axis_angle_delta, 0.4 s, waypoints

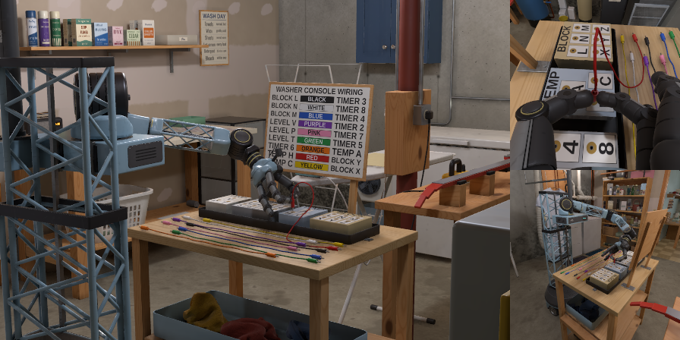R 712 -208 98, -10 -79 -61, -99 13 -1, 3, tips 0 -14 159, 30 94 177, 0 12 162, -30 93 177. Base. Camera -1437 -1426 607, 83 53 -16, 53 -85 -1

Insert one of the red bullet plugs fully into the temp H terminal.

position: 0.0 -0.1 -0.6; gripper: 0.0; thumb: 0.0 1.2 -0.8; index: 0.0 0.0 0.0; middle: 0.0 -2.1 -1.3; ring: 0.0 0.0 0.0
base: 0.0 0.0 0.0
